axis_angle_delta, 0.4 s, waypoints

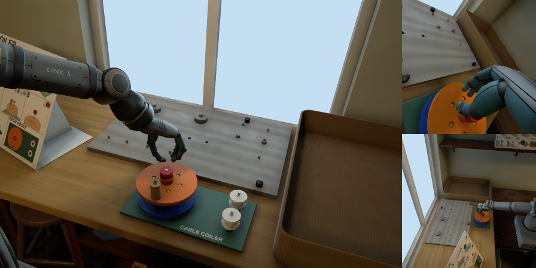R 504 -45 115, 0 0 -100, 47 -88 0, 20, tips 13 25 103, 20 57 105, 5 57 104. Base. Camera -70 -318 613, 78 26 -56, 34 -94 4

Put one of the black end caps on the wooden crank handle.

position: 5.1 2.8 -2.7; rotation: 0.02 0.00 1.00 28.5; gripper: 2.7; thumb: 0.0 -0.5 0.1; index: 0.1 0.2 0.0; middle: 0.0 0.3 0.1
base: 0.0 0.0 0.0
